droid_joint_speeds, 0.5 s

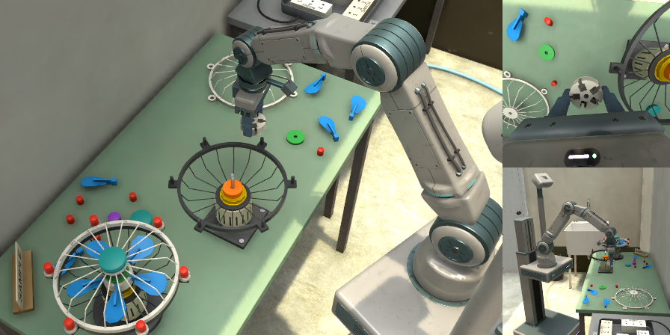R joints -18 31 -9 93 6 56 -25, 588 106 150, 0 0 -100, -53 85 0, 59. Torso joints 481. Base. Camera -208 715 1199, 51 -38 -77, -61 -80 0

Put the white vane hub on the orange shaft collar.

[-0.32, -0.27, 0.02, 0.12, -0.07, 0.15, 0.48, 0.56, 0.000, 0.000, 0.000, 0.000]
